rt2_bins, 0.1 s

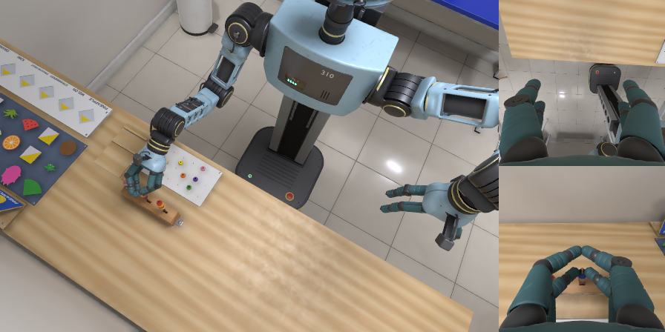R 596 -299 179, 84 -4 -54, -5 -100 0, 0, tips 19 -7 130, 19 7 130, -19 12 130, -19 -12 130. L 404 342 456, 0 0 -100, 0 -100 0, 112, tips 19 66 131, 19 -66 131, -19 -66 131, -19 66 131. Base. Camera 716 68 1078, -36 -12 -93, -47 88 6

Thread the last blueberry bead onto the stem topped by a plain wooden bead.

0 128 128 128 128 128 128 255 128 128 128 128 128 128 128 128 128 128 128 128 128 128 128 128 128 128 0 128 128 128 128 128 128 128 128 128 128 128 128 128 128 128
